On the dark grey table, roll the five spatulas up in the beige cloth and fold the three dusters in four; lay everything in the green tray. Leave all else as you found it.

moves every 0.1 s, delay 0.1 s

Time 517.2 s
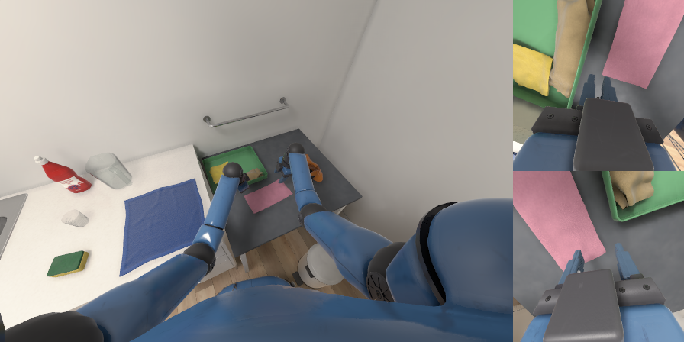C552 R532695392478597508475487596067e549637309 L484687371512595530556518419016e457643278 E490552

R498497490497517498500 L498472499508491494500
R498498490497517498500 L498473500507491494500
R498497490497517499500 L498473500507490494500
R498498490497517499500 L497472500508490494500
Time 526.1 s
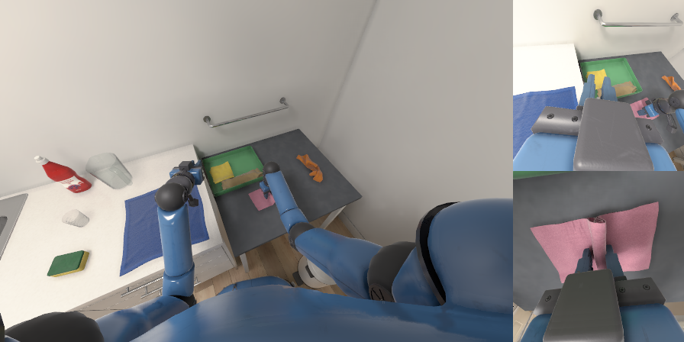C552 R518710371500600500588500548028e540644295 L443627360497546589600500503016e446654249 E490552

hold
R500503499500500500497
hold
R501503500499500500497
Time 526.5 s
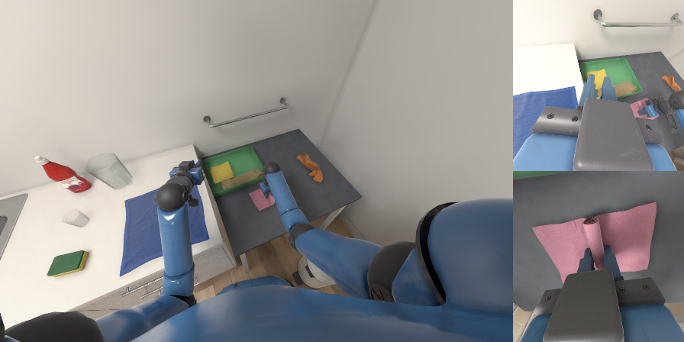C552 R518710372500600501588500548022e541645295 L443627360497546589600500503016e446654250 E490552

hold
R500503499500500500497
hold
R500503499500500500497
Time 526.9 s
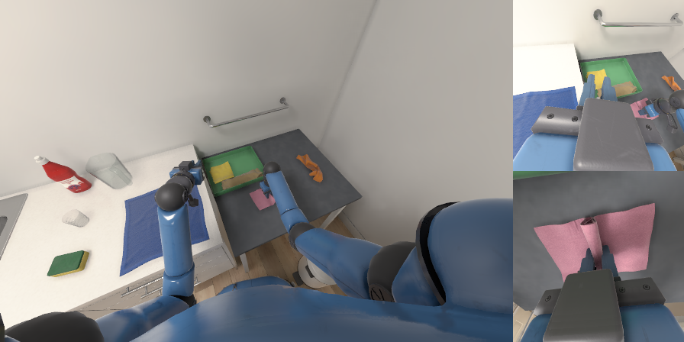C552 R519710372500600500588500548017e541644295 L443627360497546589600500503016e446654249 E490552

hold
R500504499500500500497
hold
hold
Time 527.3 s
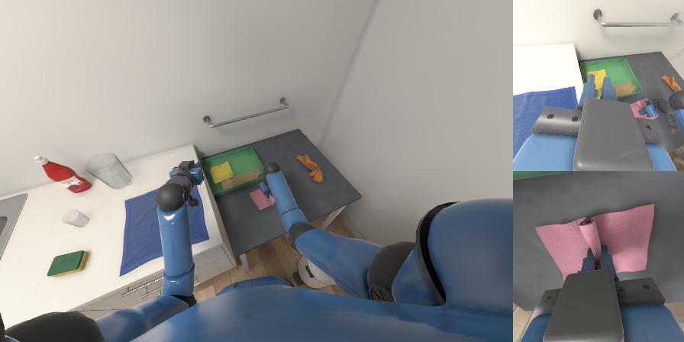C552 R518710372500600501588500548013e540645295 L443627360497546589600500503016e446654249 E490552

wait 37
R500503499499500500496
hold
hold
R500503499500500500505
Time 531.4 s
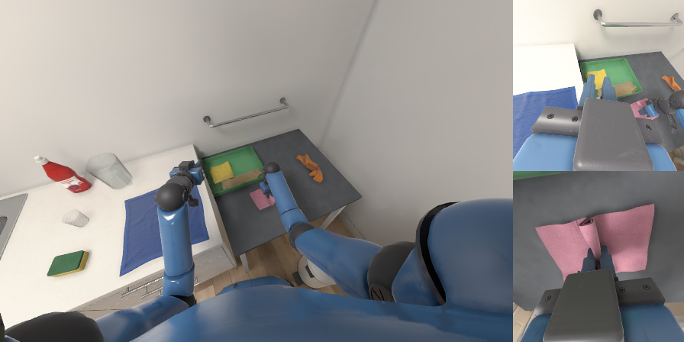C552 R518710371500600500588500548012e540644295 L443627360497546589600500503016e446654249 E490552

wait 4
R501500499
R501496499
R500491500
R500486500
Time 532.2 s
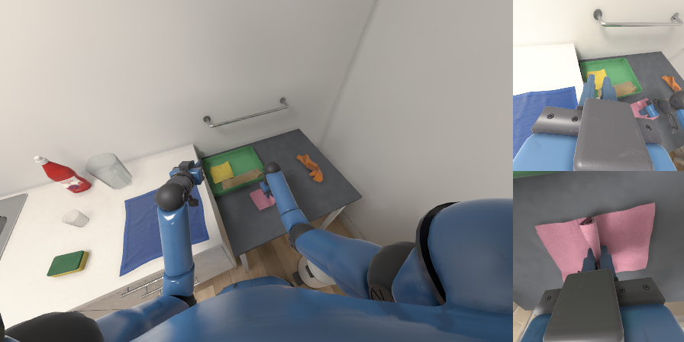C552 R519709371500600500588500548011e541645294 L443627360497546589600500503016e446654249 E490552

R500484500 L500499499
R500484500
R500485500
R500485500
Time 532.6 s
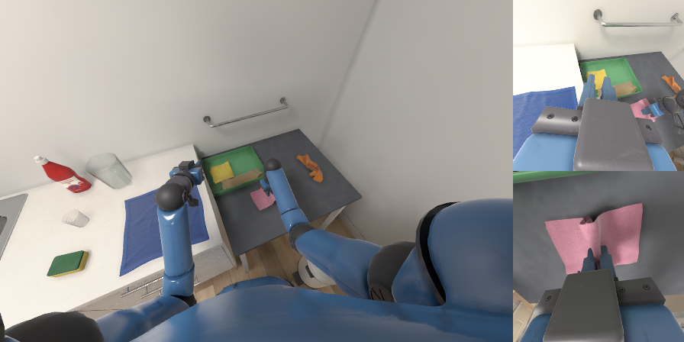C552 R519702371500600500588500548011e541645294 L443627360497546589600500503016e446654249 E490552

R500488500499499500500
R500492500
R500496500
hold
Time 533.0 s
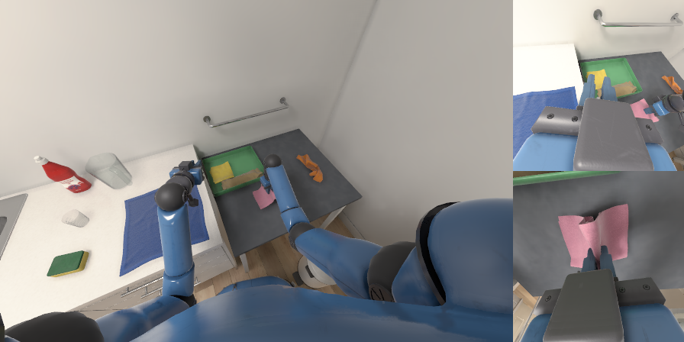C552 R519697371500600499587500549011e540644295 L443627360497546589600500503016e446654249 E490552

hold
hold
R499494501501500500500
R498488503502500501500
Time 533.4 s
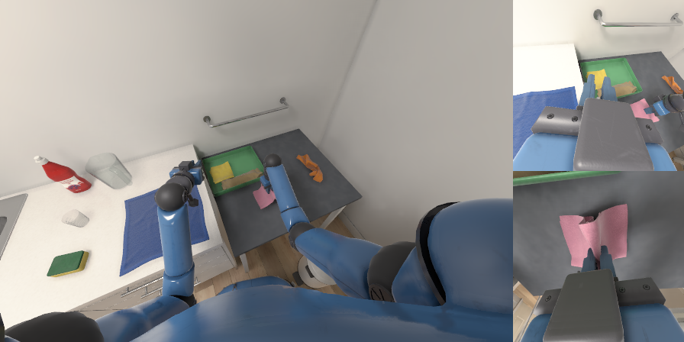C552 R519697371500600500587500549011e540644295 L443627360497546589600500503016e446654249 E490552

R497483504503500501500
R497479505504501501500
R497477506505501502500
R496476506504500502500
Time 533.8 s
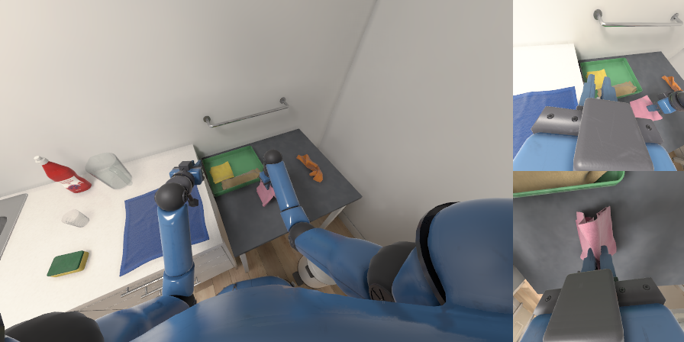C552 R517689373498600505588499548011e540644295 L443627360497546589600500503016e446654249 E490552

R496476506504500502500
R497477506504500502500
R498482505503500501500
R498487504503500501500
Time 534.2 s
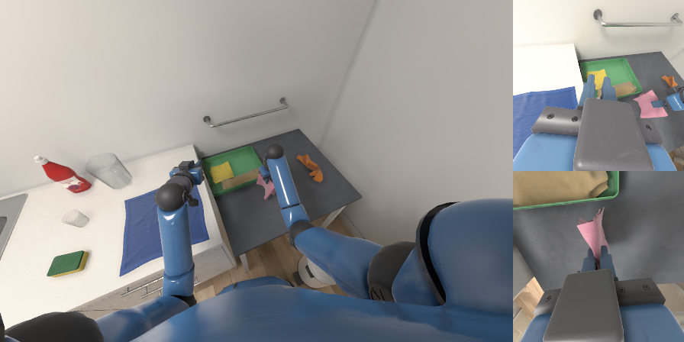C552 R516679376495599511588499548011e540644296 L443627360497546589600500503016e446654249 E490552

R498493502
hold
hold
hold
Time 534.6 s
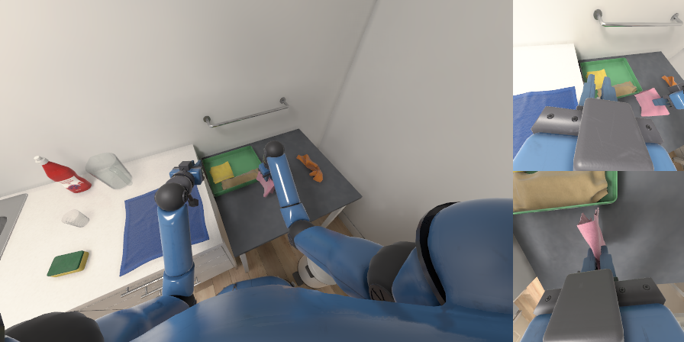C552 R515676377495599513588498548011e540643296 L443627360497546589600500503016e446654249 E490552

hold
hold
hold
hold
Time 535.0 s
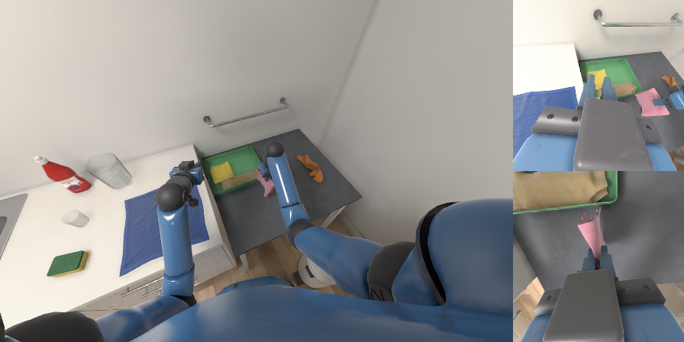C552 R515676377495599513588498548011e540643296 L443627360497546589600500503016e446654249 E490552

hold
hold
hold
hold
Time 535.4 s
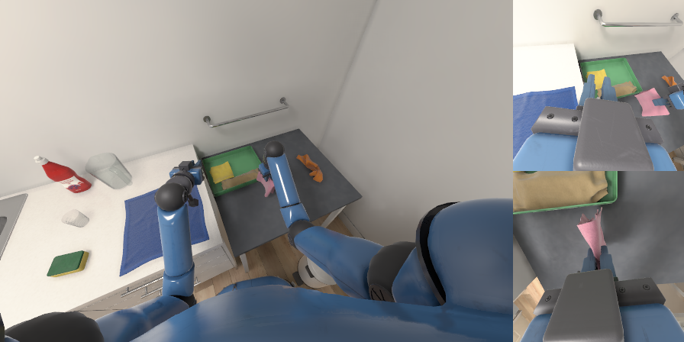C552 R515676377495599513588498548011e540643296 L443627360497546589600500503016e446654249 E490552

hold
hold
hold
hold
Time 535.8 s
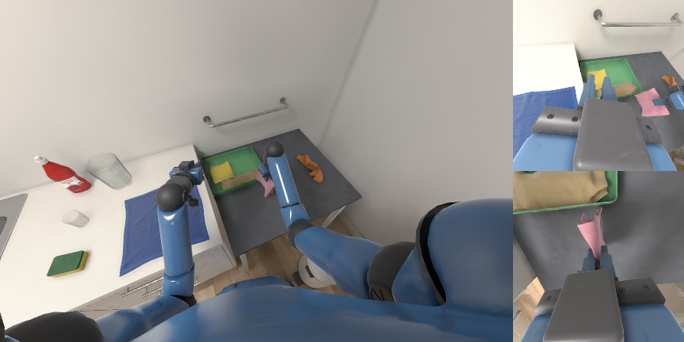C552 R515676377495599513588498548011e540643296 L443627360497546589600500503016e446654249 E490552

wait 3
R499497502501503501500
R498494504502506503500
R496491507504509505500
R495490509505511506500
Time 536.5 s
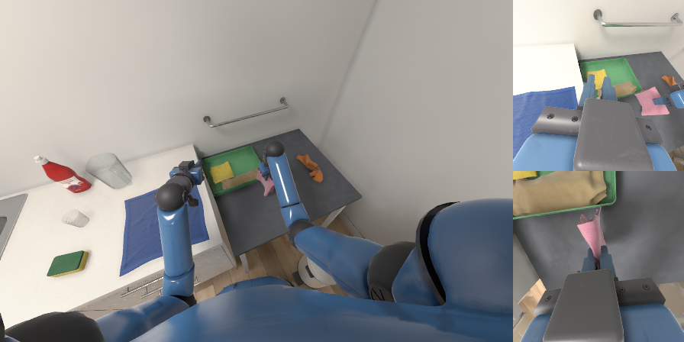C552 R515675378493599515590499544011e540643296 L443627360497546589600500503016e446654249 E490552

R494489510505512506500
R494489510505513506500
R494489510505513506500
R495489510505513506500
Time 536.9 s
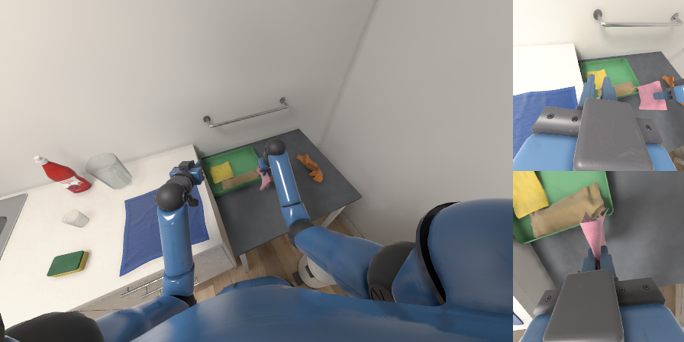C552 R512670382488596524596505527011e540643297 L443627360497546589600500503016e446654249 E490552

R495489510505512506500
R494489510505512507500
R493490512504512508505
R492492513503512508500
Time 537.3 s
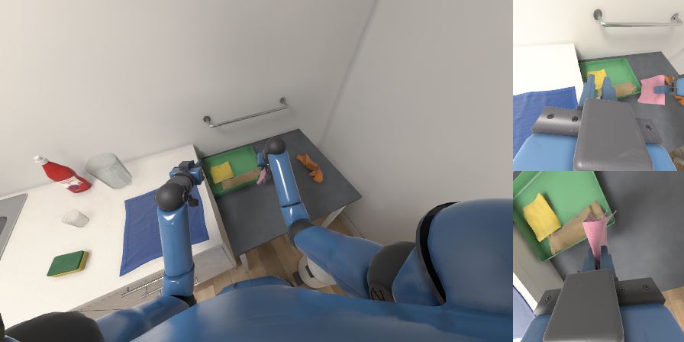C552 R510666387484593534599513509011e540643297 L443627360497546589600500503016e446654249 E490552

R492492513503512508500
R492492513503512509500
R492492514503512509500
R492492514503512509500
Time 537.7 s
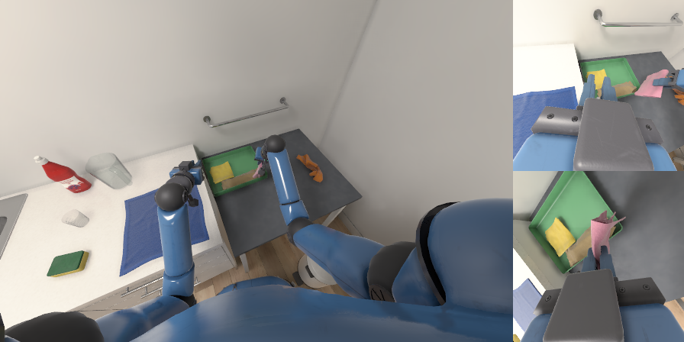C552 R506662392480589541596526491011e539642298 L443627360497546589600500503016e446654249 E490552

R492492513502511509500
R492492513502511508500
R492492514503512508505
R492491514503512509500
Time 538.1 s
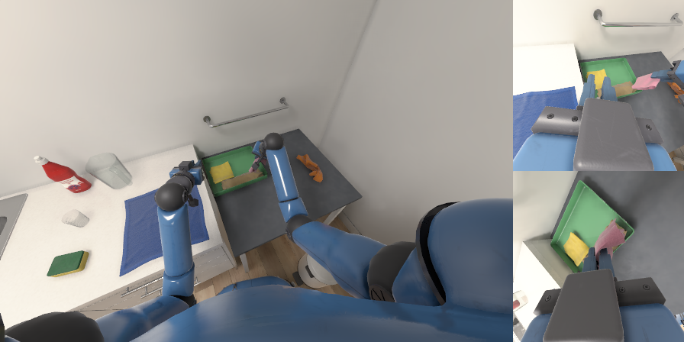C552 R503659399476584548589539475009e538641300 L443627360497546589600500503016e446654249 E490552

R492491514503512509500
R492492514503511509505
R492494515502510510500
R490495517502510511500
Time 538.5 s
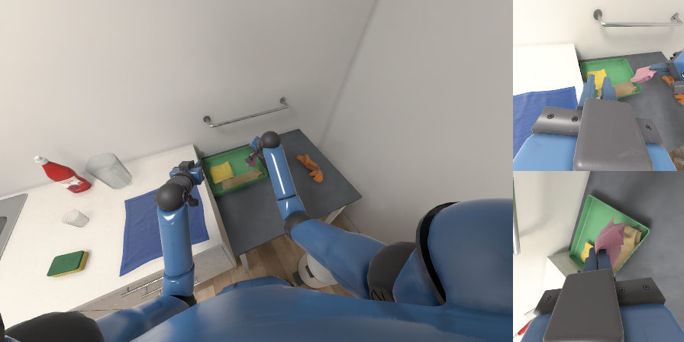C552 R499655405475579556577552462007e537640302 L443627360497546589600500503016e446654249 E490552

R490496518502510511500
R490496518503509512500
R490496518503509512500
R490495518502509512500
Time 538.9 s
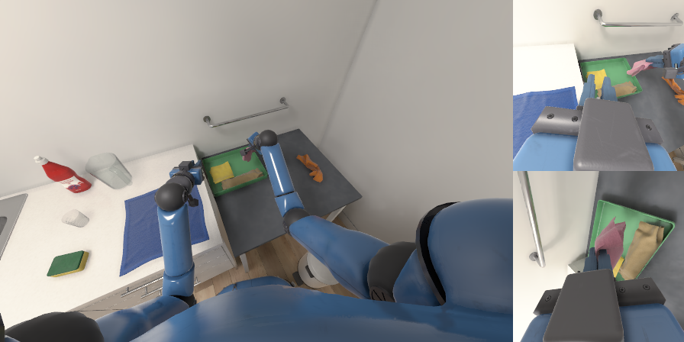C552 R495654413470572562560565454007e536638305 L443627360497546589600500503016e446654249 E490552

R489495518502509511500
R489496518503509511500
R490495518503509512500
R491496517502509512500
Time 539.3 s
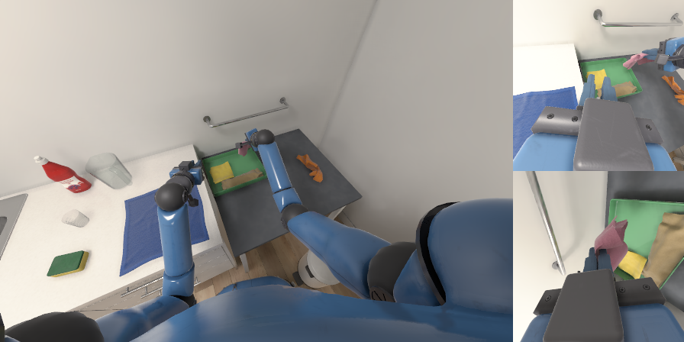C552 R490652422468565569541575449007e534635308 L443627360497546589600500503016e446654249 E490552

R492496514502507509500
R495497510502505506500
R498498504501503503500
hold
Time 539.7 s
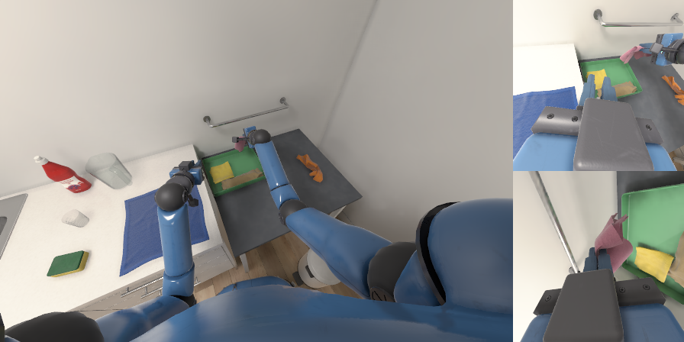C552 R487650428467558574524582447007e532633310 L443627360497546589600500503016e446654249 E490552

R500499500
hold
hold
hold
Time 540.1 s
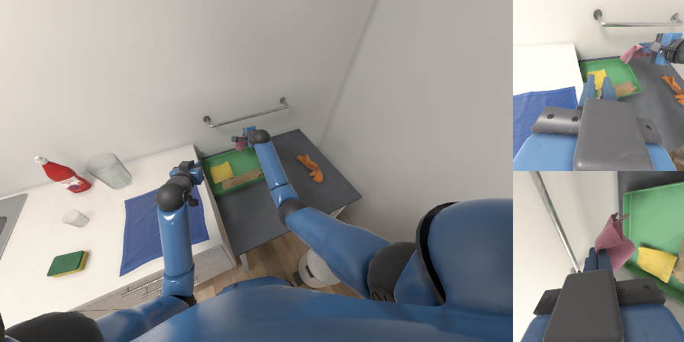C552 R486650428467557575523582448007e532633310 L443627360497546589600500503016e446654249 E490552

hold
R500502499 L500502500
R500508499e500509500 L500508500e500508501
R500516500e500517500 L500516500e500517502
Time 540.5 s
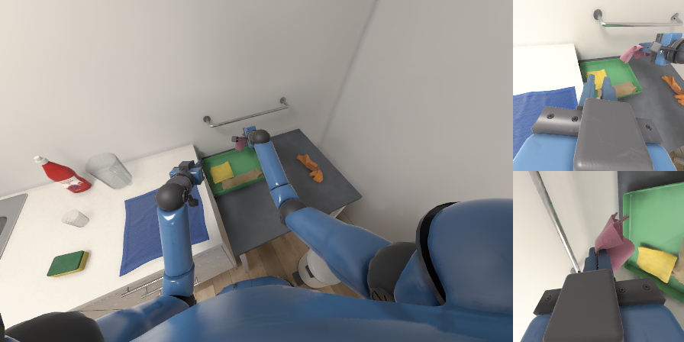C552 R487650428467557575524582448007e532633310 L443627360497546589600500503016e446654249 E490552

R500522500e500521500 L500522500e500522500
R500526501e501521499 L500526500e500521496
R500524500e500521499 L500524500e500521497
R501520499e500521500 L500520499e500521500
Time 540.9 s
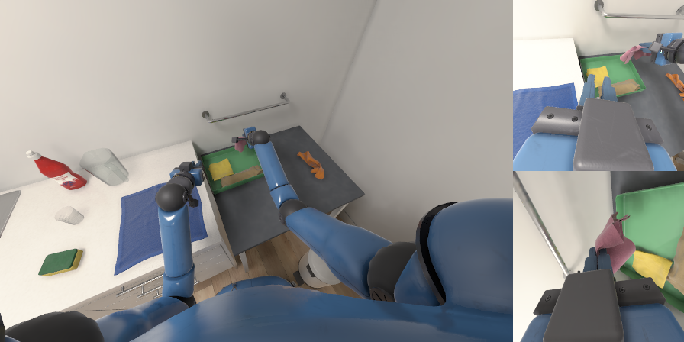C552 R486652428467558575524582447007e532633310 L443628360497546589600500503016e446654248 E490552

R500519499e500521500 L500519499e500521501
R500521500e500521500 L500520500e500521500
R500520500e500520500 L500520500e500520501
R500518500e500520500 L500518500e500520502
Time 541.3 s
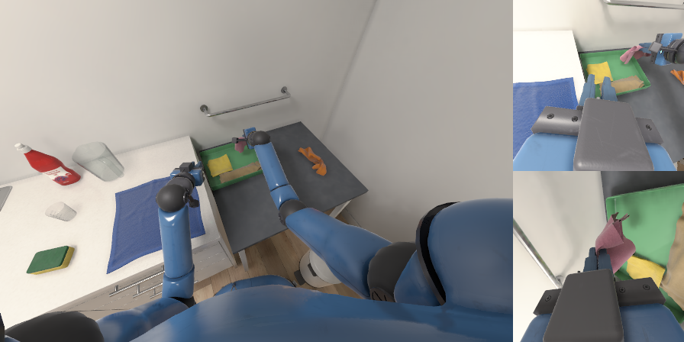C552 R486652428467557575524582448007e532633310 L443628360497546589600500503016e446654248 E490552

R500513500e500519501 L500514500e500520505
R500506500e500512501 Le500512505
L501501499
hold
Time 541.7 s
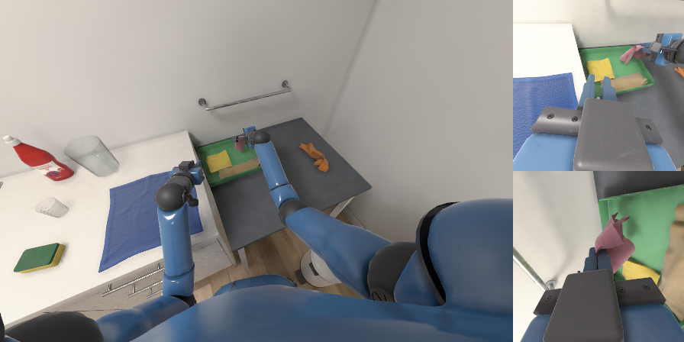C552 R487650428467557575524582448007e532633310 L443627360497546589600500503016e446654249 E490552

hold
hold
hold
hold
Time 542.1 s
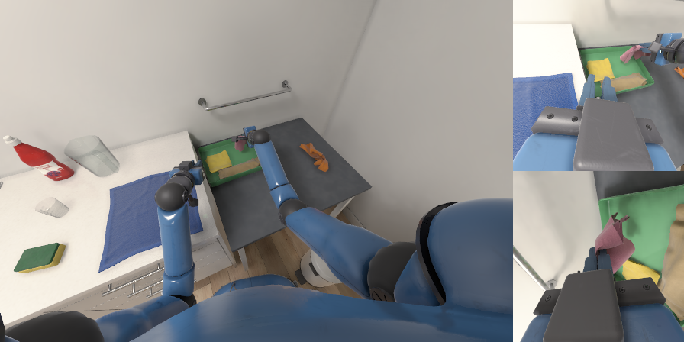C552 R486650428467557575524582448007e532633311 L443627360497546589600500503016e446654249 E490552

hold
hold
R499500502501500501500
R497500506502500502500
R496501510503500502500
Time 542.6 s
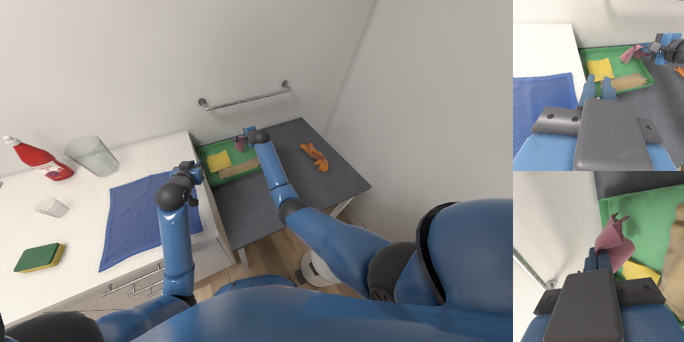C552 R486650429467557575523582448007e532633311 L443627360497546589600500503016e446654249 E490552

R495501513504500502500
R494502514504501502500
R494502513504501502500
R494501513505500502500
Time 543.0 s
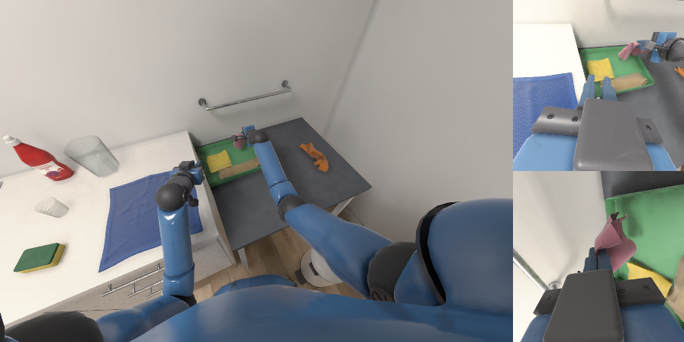C552 R484651434466552578520585452007e531630313 L443627360497546589600500503016e446654249 E490552

R494503513504500502500
R495505512504500502500
R495507511504500502500
R496507511504500502500
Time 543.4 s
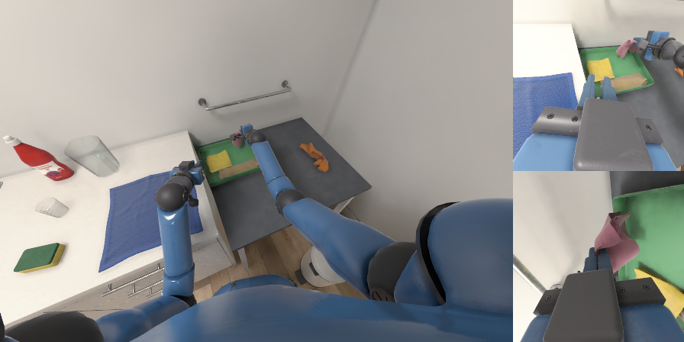C552 R481653440464546581518589458007e529626317 L443627360497546589600500503016e446654249 E490552

R496508509504500501500
R498510505502500501500
R500513500499500500500
R502512495498500499500
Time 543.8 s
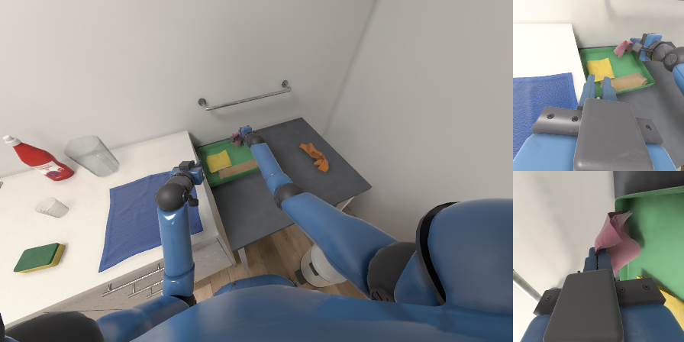C552 R480657444463541583516591462007e528622320 L443627360497546589600500503016e446654249 E490552

R503510491497500499500
R504507488496500499500
R506505487495500498500
R506504486495500498500
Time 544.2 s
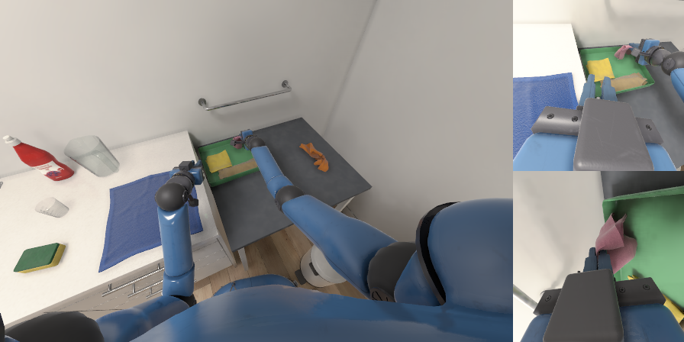C552 R481661440464546581517589458007e529625318 L443627360497546589600500503016e446654249 E490552

R505504486496500498500
R504504489497500498500
R503503492497500499500
R502501496
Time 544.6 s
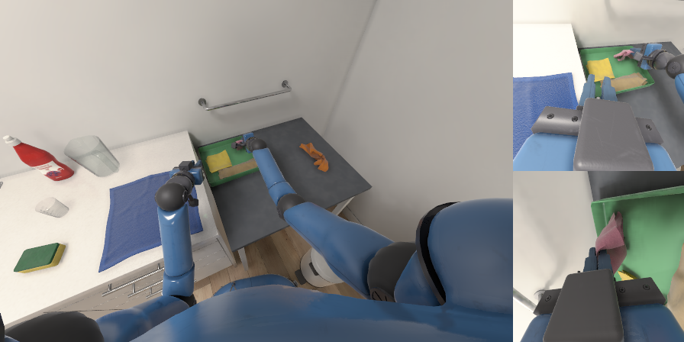C552 R483663435466552578520586452007e531629314 L443627360497546589600500503016e446654249 E490552

R501500499
hold
hold
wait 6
R501500497500500499500
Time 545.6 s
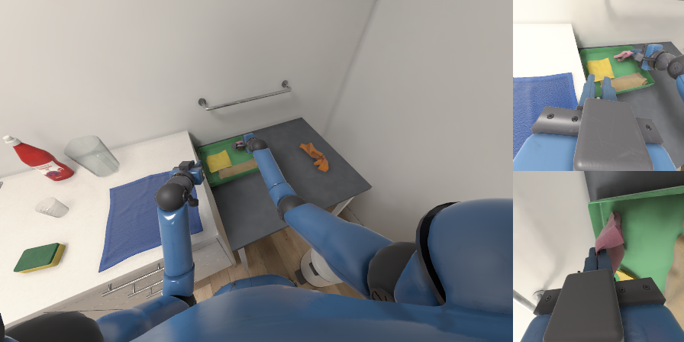C552 R484664434466553577520585451007e531630313 L443627360497546589600500503016e446654249 E490552

R502501495499500499500
R502503493498500499500
R503503491498500499500
R504504489498500499500
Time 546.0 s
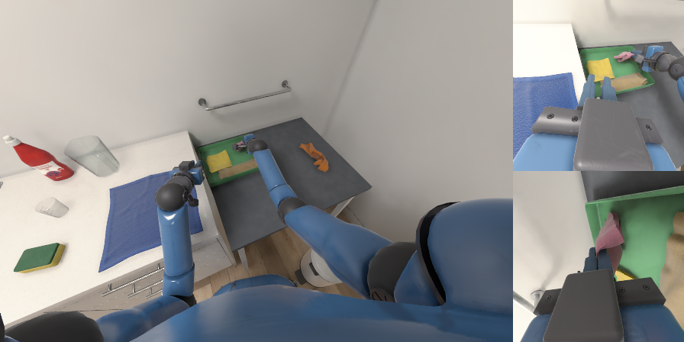C552 R485664431467555576522583449007e531631312 L443627360497546589600500503016e446654249 E490552

R504504489498500498500
R504504490497500498500
R503504490497500499500
R503505491496500499500
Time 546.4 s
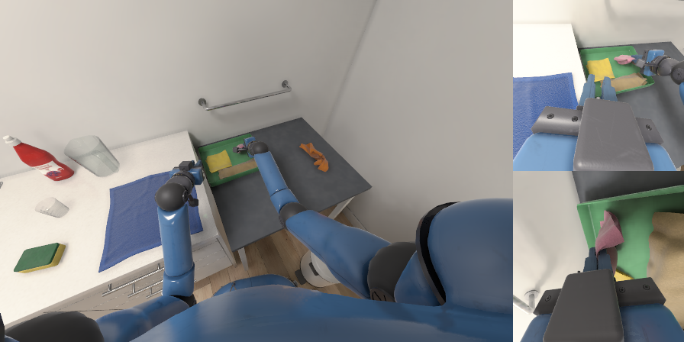C552 R486666427468559574524581446007e532634308 L443627360497546589600500503016e446654249 E490552

R503508491495500498500
R503509492495500497500
R503509492496500498500
R502507494497500499500
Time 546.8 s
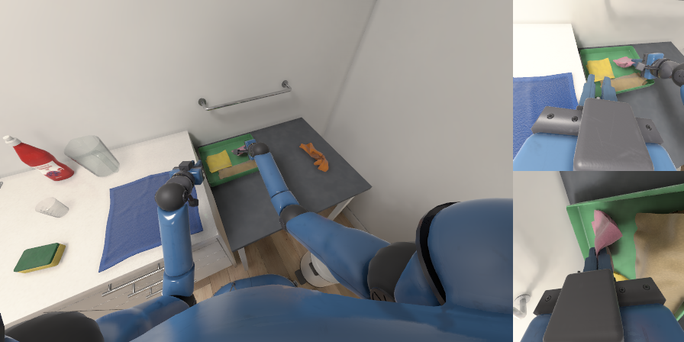C552 R488670423470564570526576441007e533636307 L443627360497546589600500503016e446654249 E490552

R501505496497500499500
R501502498
hold
hold
hold
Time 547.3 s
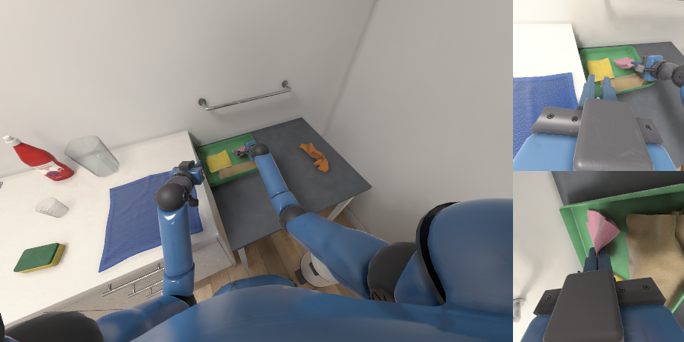C552 R488672422470567568527574439007e533636306 L443627360497546589600500503016e446654249 E490552

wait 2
R500502498498500499500
R501505497496500498500
R501507496495499498500
R502509495493499497500
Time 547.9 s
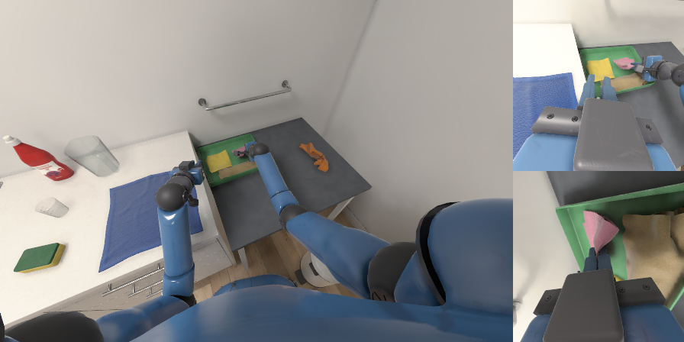C552 R489673421471570565528571436007e533635307 L443627360497546589600500503016e446654249 E490552

R502511495492500497500
R502511495492500497500
R501508497494500497500
R501506498496500498500
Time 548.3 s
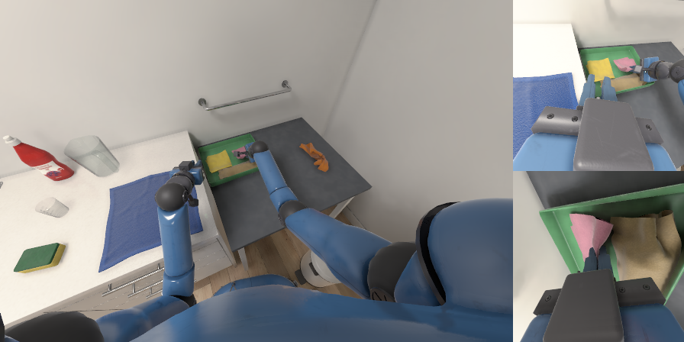C552 R489678419474578557532563429007e532633310 L443627360497546589600500503016e446654249 E490552

R501503498498500499500
hold
R500499500
hold
hold
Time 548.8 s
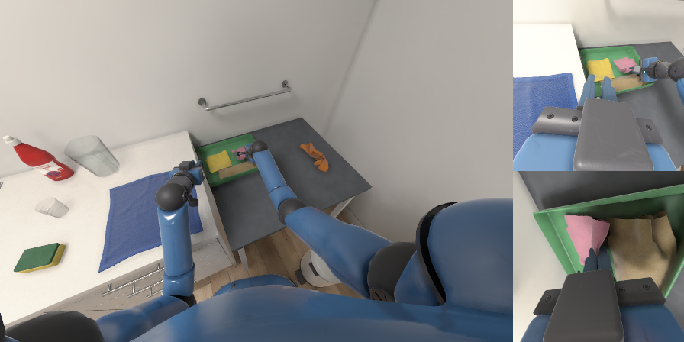C552 R489679418475580555533560427007e531632311 L443627360497546589600500503016e446654249 E490552

hold
R500500500500500500515
hold
hold
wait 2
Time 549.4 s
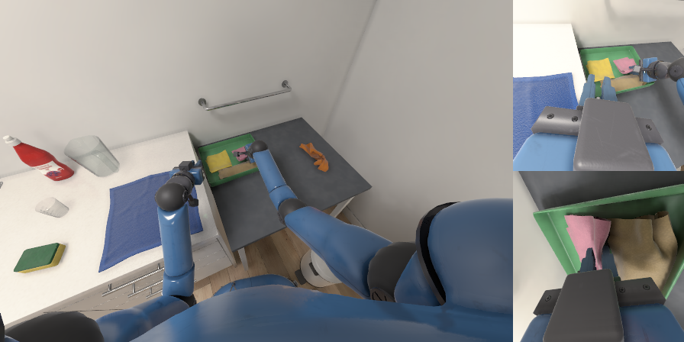C552 R489679418475580555533560427022e531632311 L443627360497546589600500503016e446654249 E490552

hold
hold
hold
hold
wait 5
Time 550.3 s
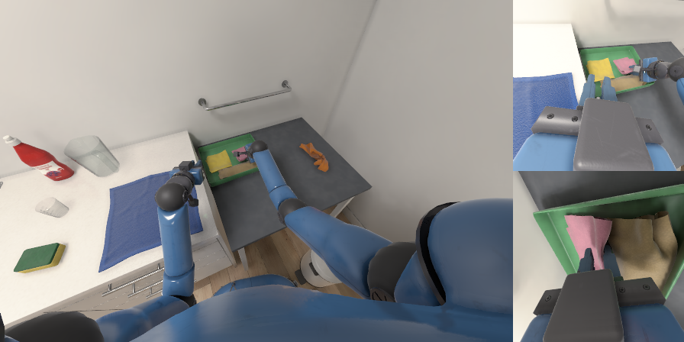C552 R489679418475580555533560427022e531632311 L443627360497546589600500503016e446654249 E490552

R501497498
R502494496
R503492494
R503490493
